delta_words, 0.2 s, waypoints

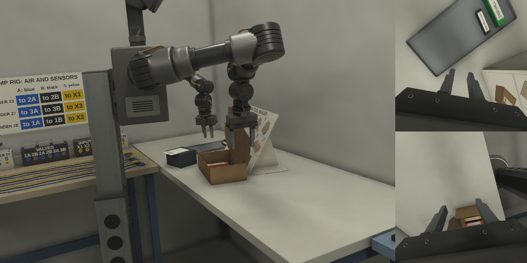R 148 342 1314, -1 100 7, -98 0 -21, 66. L 31 439 1940, 8 98 19, 91 0 -41, 30. Base. Camera 540, -1 21 98, 100 7 0

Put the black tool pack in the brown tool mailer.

R right 0 L right 22 down 2 away 53 ccw 14 B500500500
